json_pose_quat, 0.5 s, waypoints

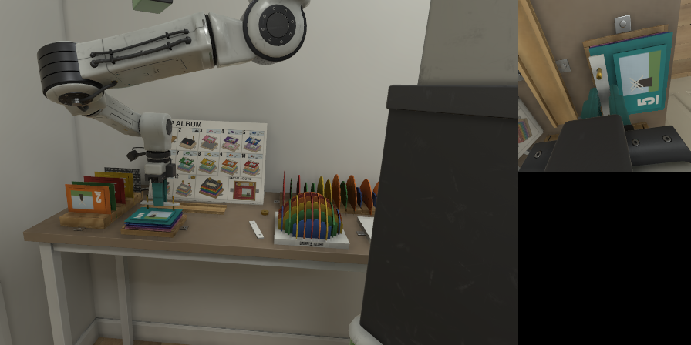R 712 131 38, 0 0 -100, -83 55 0, 17. Base. Camera -217 330 372, 84 -49 -25, -49 -87 4
{"arm": {"position": [0.712, 0.131, 0.038], "rotation": [0.000, 0.473, -0.881, -0.001], "gripper": 0.017}, "base": [0.000, 0.000, 0.000]}

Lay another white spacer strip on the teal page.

{"arm": {"position": [0.713, 0.132, 0.027], "rotation": [-0.001, 0.474, -0.880, 0.000], "gripper": 0.010}}
